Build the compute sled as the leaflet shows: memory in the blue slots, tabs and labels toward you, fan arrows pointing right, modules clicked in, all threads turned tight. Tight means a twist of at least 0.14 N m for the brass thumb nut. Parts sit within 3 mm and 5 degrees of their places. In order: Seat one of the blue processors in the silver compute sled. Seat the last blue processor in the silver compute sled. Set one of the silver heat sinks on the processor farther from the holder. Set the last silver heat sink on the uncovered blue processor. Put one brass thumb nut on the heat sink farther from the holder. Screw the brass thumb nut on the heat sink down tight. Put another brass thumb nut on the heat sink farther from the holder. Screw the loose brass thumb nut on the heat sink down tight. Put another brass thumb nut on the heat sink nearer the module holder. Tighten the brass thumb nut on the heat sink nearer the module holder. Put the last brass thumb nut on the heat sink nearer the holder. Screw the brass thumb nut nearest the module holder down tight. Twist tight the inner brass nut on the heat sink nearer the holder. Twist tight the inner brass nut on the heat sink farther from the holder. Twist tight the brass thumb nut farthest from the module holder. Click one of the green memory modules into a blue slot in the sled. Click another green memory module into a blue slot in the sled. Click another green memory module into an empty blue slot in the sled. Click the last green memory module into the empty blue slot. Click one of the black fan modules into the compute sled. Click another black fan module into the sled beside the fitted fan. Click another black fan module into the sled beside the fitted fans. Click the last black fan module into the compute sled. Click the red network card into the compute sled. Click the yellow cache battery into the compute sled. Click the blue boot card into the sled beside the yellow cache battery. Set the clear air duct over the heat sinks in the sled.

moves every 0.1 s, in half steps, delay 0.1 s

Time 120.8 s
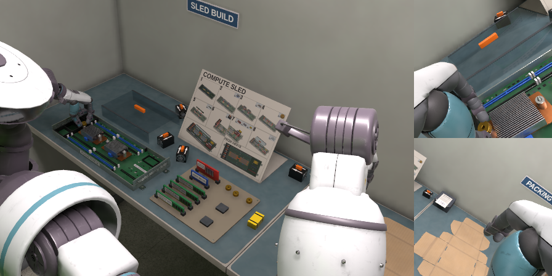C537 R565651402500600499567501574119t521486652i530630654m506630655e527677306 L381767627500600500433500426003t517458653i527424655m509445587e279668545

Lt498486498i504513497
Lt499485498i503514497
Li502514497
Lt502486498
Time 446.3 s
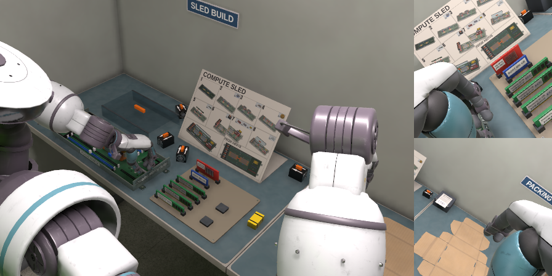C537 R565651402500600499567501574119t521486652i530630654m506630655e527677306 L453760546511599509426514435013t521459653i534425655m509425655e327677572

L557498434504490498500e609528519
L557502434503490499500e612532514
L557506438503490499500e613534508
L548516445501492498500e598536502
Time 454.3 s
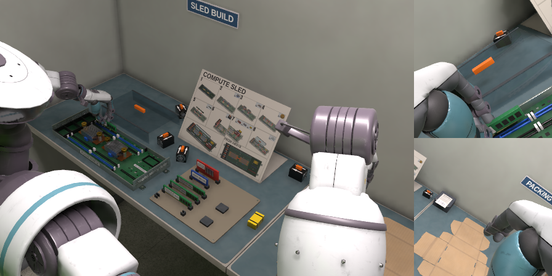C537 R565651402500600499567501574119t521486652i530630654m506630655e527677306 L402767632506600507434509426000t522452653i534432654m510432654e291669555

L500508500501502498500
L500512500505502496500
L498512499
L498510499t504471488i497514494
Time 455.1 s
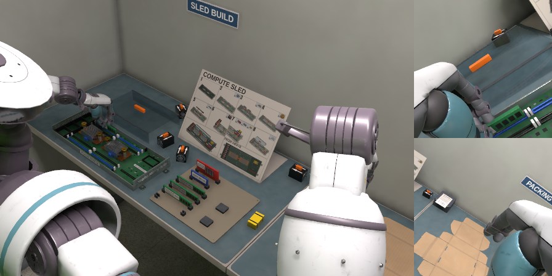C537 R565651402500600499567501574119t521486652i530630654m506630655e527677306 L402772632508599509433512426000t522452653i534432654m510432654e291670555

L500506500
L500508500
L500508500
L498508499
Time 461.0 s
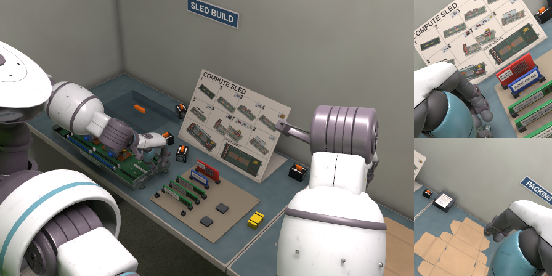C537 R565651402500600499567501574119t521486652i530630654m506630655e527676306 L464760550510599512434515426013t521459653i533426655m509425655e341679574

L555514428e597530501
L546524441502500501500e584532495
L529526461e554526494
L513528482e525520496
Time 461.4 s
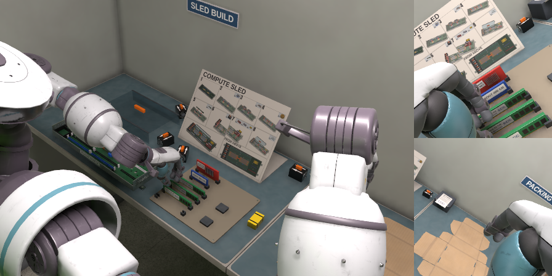C537 R565651402500600499567501574119t521486652i530630654m506630655e527676306 L477763534510599512434516427013t521459653i533426655m509425655e364687574

L503518495
hold
hold
hold
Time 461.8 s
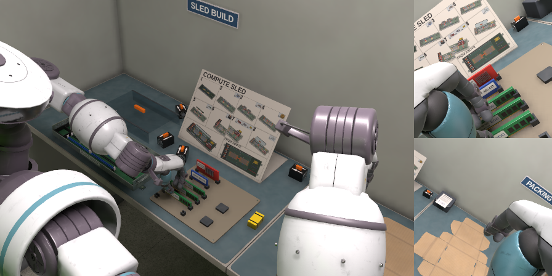C537 R565651402500600499567501574119t521486652i530630654m506630655e527677306 L478766532510599512434516426013t521459653i533426655m509425655e365688574

L505508496501500498500
L508516493502500497500
L508520493
L507520495503500499500
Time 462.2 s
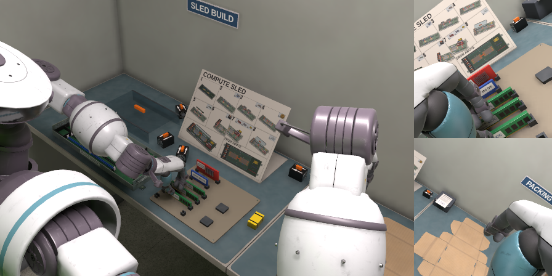C537 R565651402500600499567501574119t521486652i530630654m506630655e527677306 L479768532511599513434517427013t521459653i533426655m509425655e366690574

L505520496
L501518498
L500510500e500500500
L500506500e502498501
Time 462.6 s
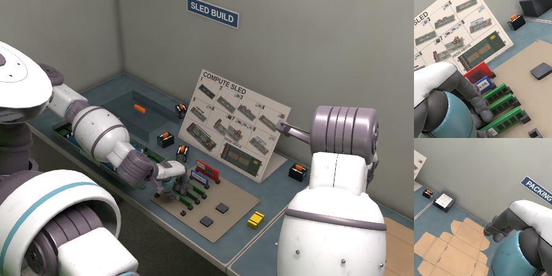C537 R565651402500600499567501574119t521486652i530630654m506630655e527677306 L480772531511598514434518427013t521459653i533426655m509425655e368693573

Le500498500
hold
hold
hold
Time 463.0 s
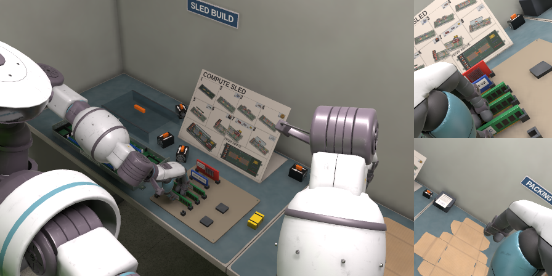C537 R565651402500600499567501574119t521486652i530630654m506630655e527676306 L480773531512598514434518427013t521459653i533426655m509425655e368693573

Lt500499500i500502500m500502500
Lt500495500i500505500m500506500
hold
Lt500495500i500505500m500506500
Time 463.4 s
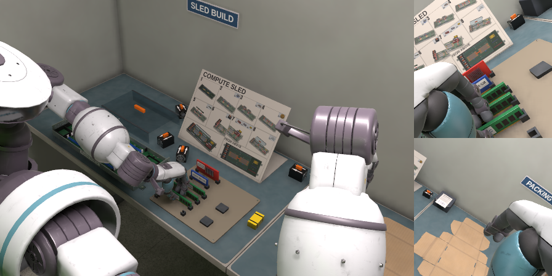C537 R565651402500600499567501574119t521486652i530630654m506630655e527676306 L480773531512598514434518427010t521458653i533428655m509427655e368693573

Lt500496500i500505500m500506500
Lt500499500i500501500m500501500
Lt501489496i499505498m499505497
Lt503477491i498509496m499509494
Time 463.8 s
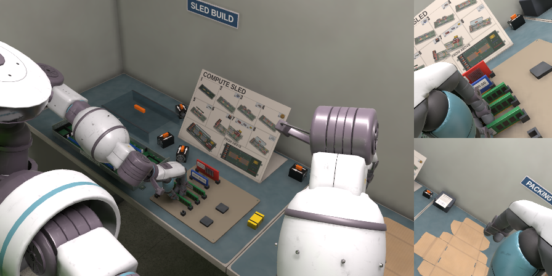C537 R565651402500600499567501574119t521486652i530630654m506630655e527676306 L480773531512598514434518427003t521455654i534432655m509432655e368693573

Lt504470487i497514494m499514492
hold
Li497514494m498514493
hold
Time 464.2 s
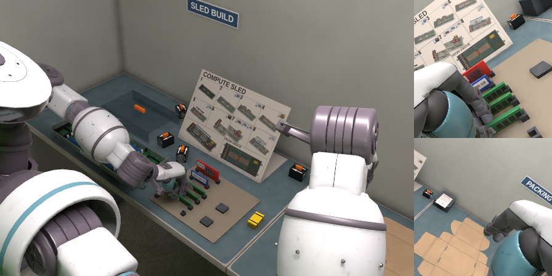C537 R565651402500600499567501574119t521486652i530630654m506630655e527676306 L480773531511598514434518427000t522453653i533432654m511433654e368693573

Lt503472488
hold
L499492502
L499480502
L500466500
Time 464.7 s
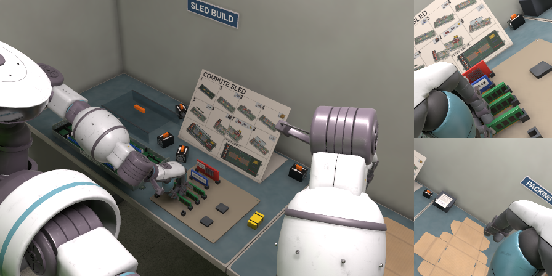C537 R565651402500600499567501574119t521486652i530630654m506630655e527676306 L480772531511598514434518427000t522453653i533432654m509432654e368693573

L500458500e499476506
L500464500e500478507
L502474501e500484504
L501488498
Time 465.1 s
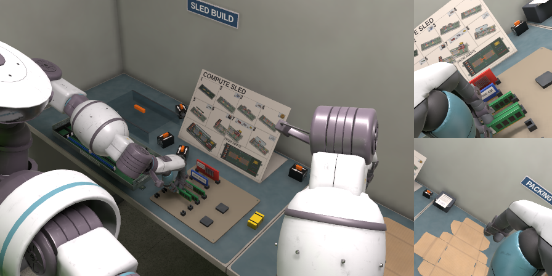C537 R565651402500600499567501574119t521486652i530630654m506630655e527677306 L480764531512598514434518427000t522453653i533432654m509432654e368688574

hold
hold
hold
L496490507
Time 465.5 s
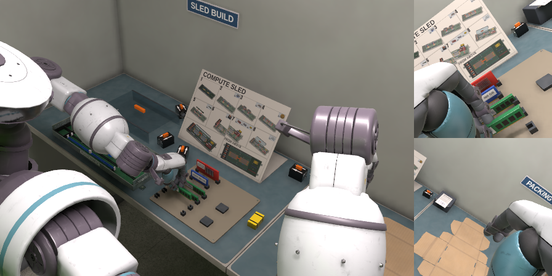C537 R565651402500600499567501574119t521486652i530630654m506630655e527677306 L480763531511598514434518427000t522453653i533432654m509432654e368688574

L491480516
L478478534498500499500
L465484552497500501500e434472506
L454492568e416470505
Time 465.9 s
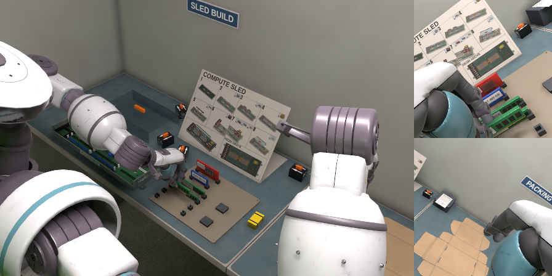C537 R565651402499600499567501574119t521486652i530630654m506630655e527677306 L478760535512598514434518427000t522453653i533432654m509432654e363685575

L448496578497500501500e406472499
L445500584496500502500e402476494
L446498585e407476490
L446500582497500501500e411478486
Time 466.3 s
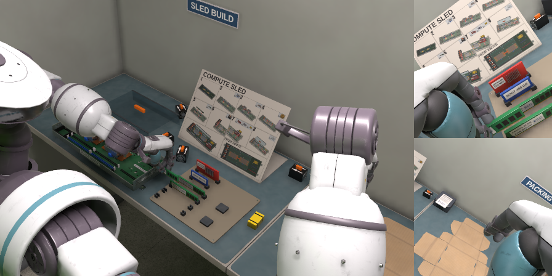C537 R565651402500600499567501574119t521486652i530630654m506630655e527677306 L466759553510599512434516427000t522453653i533432654m509432654e338678574

L446500582497500501500e415480483
L446500582496500502500e423482481
L446500585e429482480
L446498585e434482478
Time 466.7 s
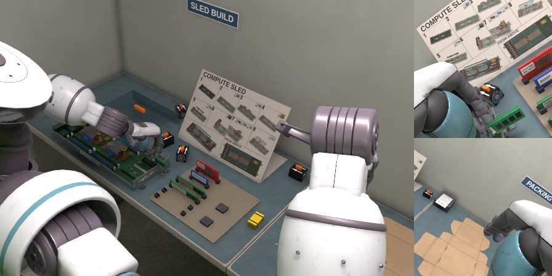C537 R565651402499600499567501574119t521486652i530630654m506630655e527677306 L454759571509599510434513426000t522453653i533432654m509432654e321674570

L446500582499500502500
L446500582498500503500
L447498583
L447504583497500501500
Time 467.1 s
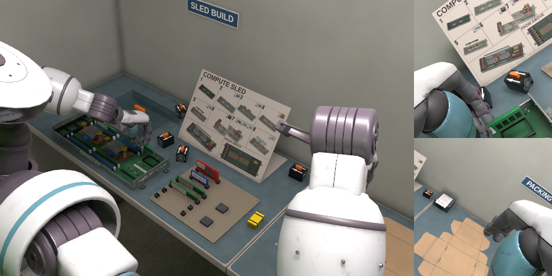C537 R565651402500600499567501574119t521486652i530630654m506630655e527677306 L443759587507599509433511426000t522453653i533432654m509432654e311672566

L448510581e463488483
L455522569499500502500
L465532552
L481534528
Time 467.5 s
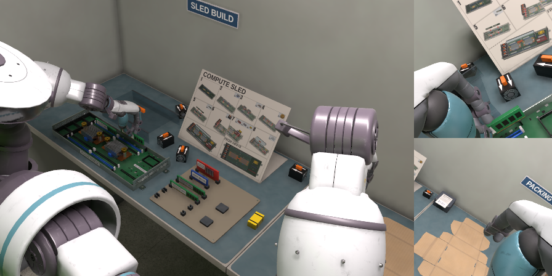C537 R565651402500600499567501574119t521486652i530630654m506630655e527677306 L432761604507600507433510426000t522453653i533432654m509432654e304670563

L493528512500498500500
L499516502
hold
hold
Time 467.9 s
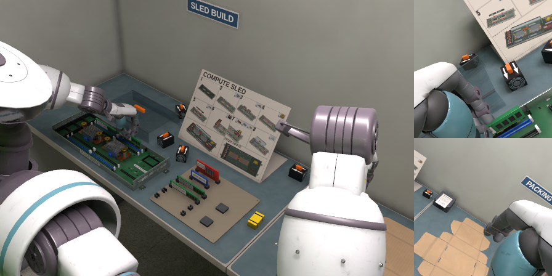C537 R565651402500600499567501574119t521486652i530630654m506630655e527677306 L430767608506600507434509426000t522453653i533432654m509432654e304672563

hold
L500502500
L500506500501502498500
L499510497504502498500
L498512499504500498500
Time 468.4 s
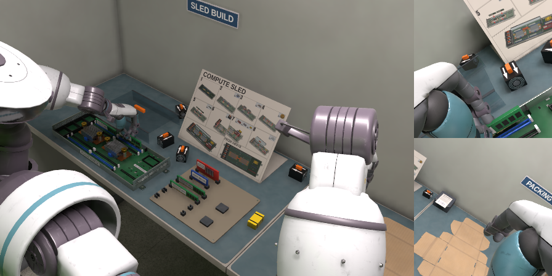C537 R565651402500600499567501574119t521486652i530630654m506630655e527677306 L430768607507600507433510426000t522453653i533432654m509432654e304672563

L499512497
L500510500501500498500
L502508501
L500510500
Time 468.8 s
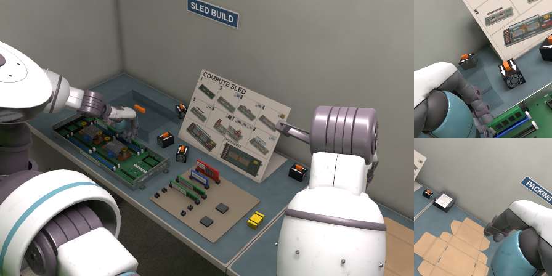C537 R565651402500600499567501574119t521486652i530630654m506630655e527677306 L430770607508599509433512426000t522453653i533432654m509432654e304673563

L500508500
L498508499
L500506500
L500506500
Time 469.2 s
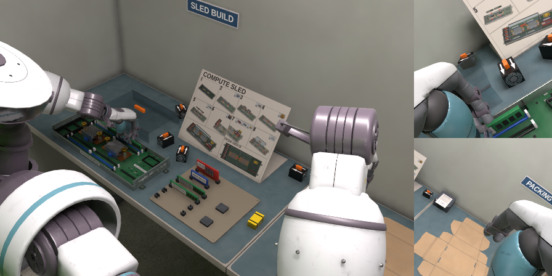C537 R565651402500600499567501574119t521486652i530630654m506630655e527677306 L430772607508599509433512426000t521453653i533432654m509432654e304674563

L500506500
L500508500
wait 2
L500512500
L500516500
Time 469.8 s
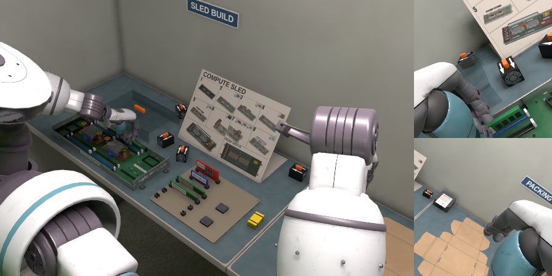C537 R565651402500600499567501574119t521486652i530630654m506630655e527677306 L430772607508599509433512426000t521453653i533432654m509433654e304674563

L498522499
L498526499
L498530499
L498534499
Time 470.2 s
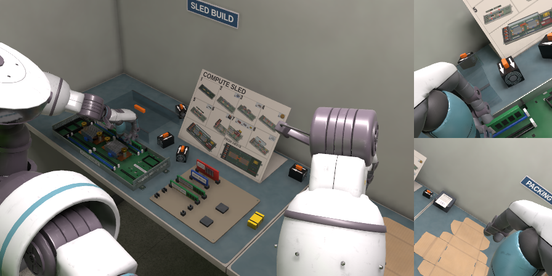C537 R565651401500600499567501574119t521486652i530630654m506630655e527677306 L430773607509599510433513427000t521452652i533432654m509433654e305675563

L498538499
L498542499
hold
hold
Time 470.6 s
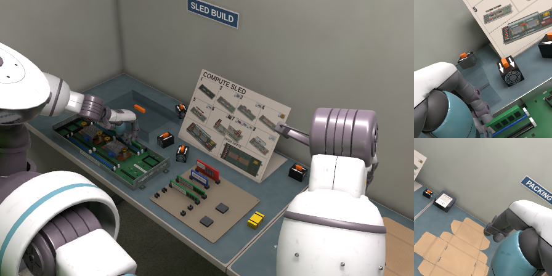C537 R565651401500600499567501574119t521486652i530630654m506630655e527677306 L430773607509599510434514427000t521452652i533432654m509432654e305675563

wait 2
L500532500
L500526500e509498505
L500520500
L500512500
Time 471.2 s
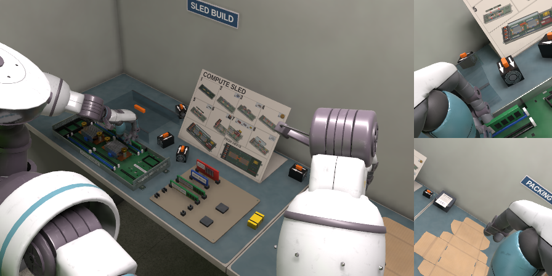C537 R565651401500600499567501574119t521486652i530630654m506630655e527677306 L430773607509599510433513426000t521452652i533432654m509432654e305674563

L500506500
L500500500
hold
hold
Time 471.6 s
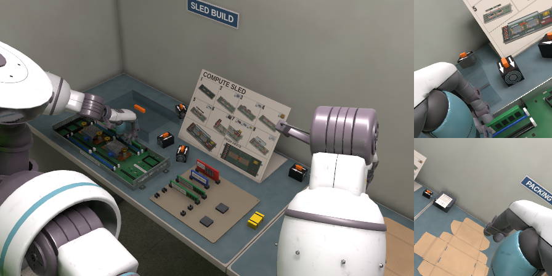C537 R565651402500600499567501574119t521486652i530630654m506630655e527677306 L430773607508599509433512426000t521452652i533432654m509432654e305674563

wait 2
Lt503479492i498511496m499511495
L500504500t501493498i499504499m499504499
Lt500501500i500499500m499500500
Lm500499500
L500502500
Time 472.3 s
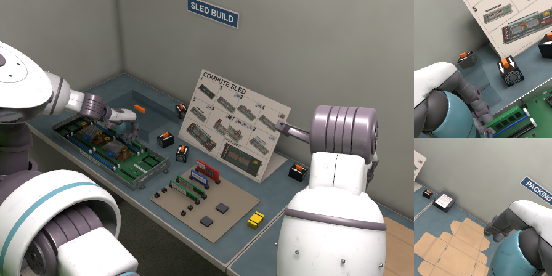C537 R565651402500600499567501574119t521486652i530630654m506630655e527677306 L430773607508599509433512427002t521454653i533431655m509432655e305674563

L500498500t500500499i500499500m500499500
L500488500t500502500i500497500m500497500
L502476497t500503499i500496499m500496499
L511462485t500503500i500497500
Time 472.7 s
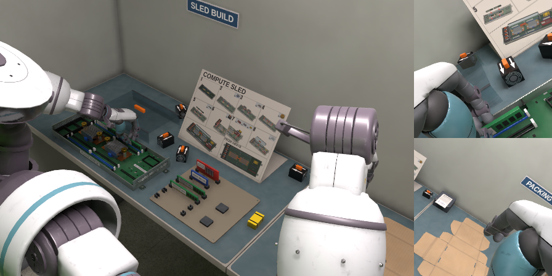C537 R565651402500600499567501574119t521486652i530630654m506630655e527677306 L430772607508599509433512427006t521456652i533429655m509430655e304673563

L521456471i500498500m500497500
L540464451t500501501
L553478432502500501500i500499500e534500517
L560490424503500499500e544504521
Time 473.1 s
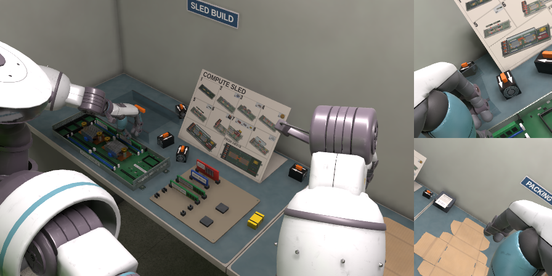C537 R565651402500600499567501574119t521486652i530630654m506630655e527677306 L436762599508599509433513427012t521459653i533426654m509425654e307672564

L563496423e551508523
L561498422e559512522
L559500421500500500500e563514523
L560498424501500498500e566514522
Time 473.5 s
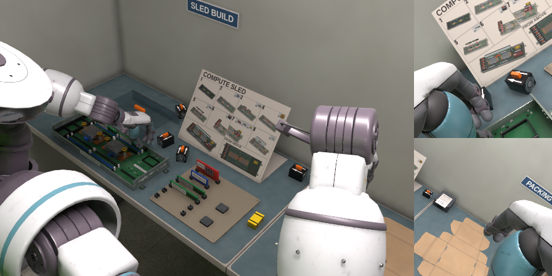C537 R565651402500600499567501574119t521486652i530630654m506630655e527676306 L448761584509599510433514427013t521459653i533425655m509425655e316674568

L561500422501500498500e573516521
L561498422503500499500e579516520
L560498424e582518518
L561500422e587520513
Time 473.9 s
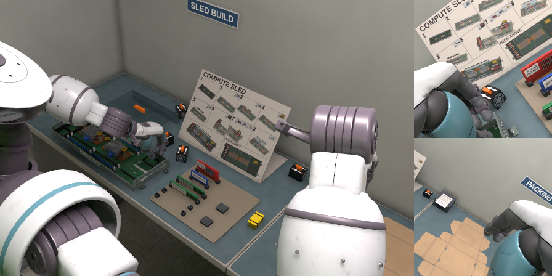C537 R565651402500600499567501574119t521486652i530630654m506630655e527676306 L461760568510599512434516426013t521459653i533425655m509425655e331677573

L561498422501500498500e591520511
L561498422e593520507
L557508425503500499500e596526502
L552514433e587526497
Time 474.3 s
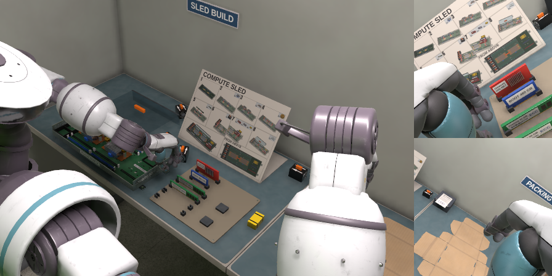C537 R565651402500600499567501574119t521486652i530630654m506630655e527677306 L474760551511599513434516427013t521458653i533425655m509425655e351681575

L541526445e573528494
L526528467e545524494
L511526485e521518496
L502516497
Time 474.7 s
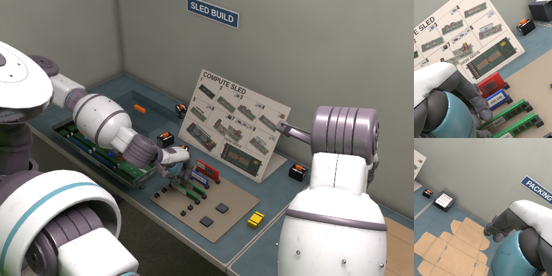C537 R565651402500600499567501574119t521486652i530630654m506630655e527676306 L484765539511598514434517427013t521458653i533425655m509425655e366687574

hold
hold
hold
L506506494
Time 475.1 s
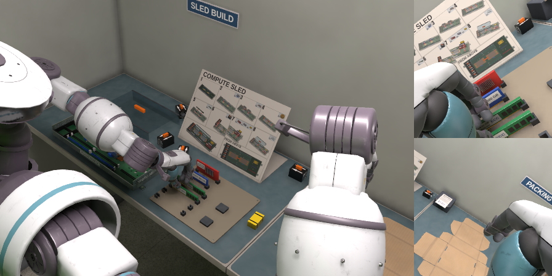C537 R565651402500600499567501574119t521486652i530630654m506630655e527677306 L484767539511598514434518427013t521458653i533425655m509425655e367688574

L509514492
L511520493
L507522495501500498500
L504520498
